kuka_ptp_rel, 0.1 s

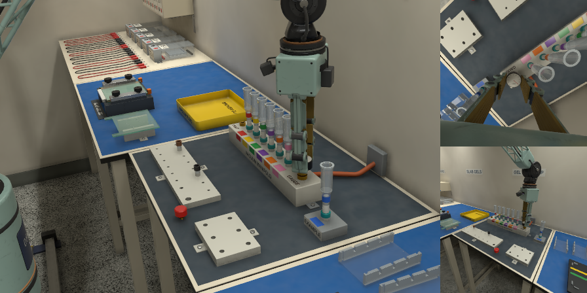R joints 26 37 89 0 54 16, 780 -367 104, 1 0 -100, 68 73 1, 43. Torso joints 21. Base. Camera 307 -1204 600, 29 85 -44, 93 -35 -7

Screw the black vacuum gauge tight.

PTP_REL {A1 -0.01, A2 -0.04, A3 0.06, A4 -0.08, A5 -0.07, A6 8.00}
GRIP(37.6)
